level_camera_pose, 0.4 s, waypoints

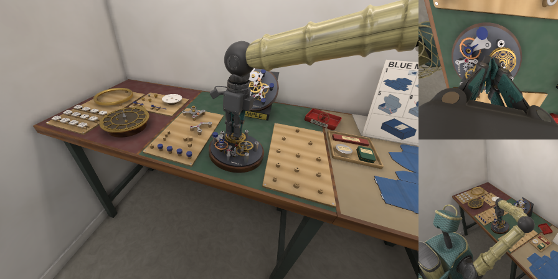R 85 366 526, 1 100 0, 55 0 84, 3. Base. Camera 453, 0 61 79, 100 0 0
R521591382501600500555500584003 B500500500

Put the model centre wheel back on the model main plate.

R521593382501600499555500584000
